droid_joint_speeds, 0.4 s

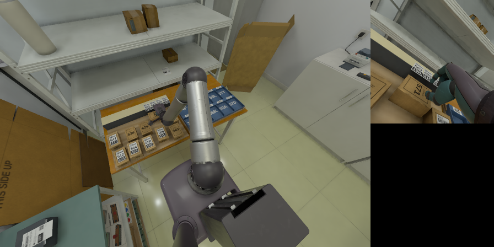R joints 21 66 25 105 -1 -54 -25, 655 21 867, 51 0 -86, 86 1 51, 13, tips 15 27 124, 15 67 125, 6 43 74, -10 40 67, -22 39 60. Torso joints 745. Base. Camera 5 120 1619, 49 -26 -83, -47 -88 0

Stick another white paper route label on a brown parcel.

[-0.20, 0.42, 0.03, -0.44, -0.16, -0.43, 0.01, 0.85, 0.000, 0.000, 0.000, 0.000, 0.000, 0.000, 0.000, 0.000, 0.000, 0.000, 0.000, -0.003, 0.000, 0.000, 0.000, 0.001, 0.000, 0.000, 0.000]
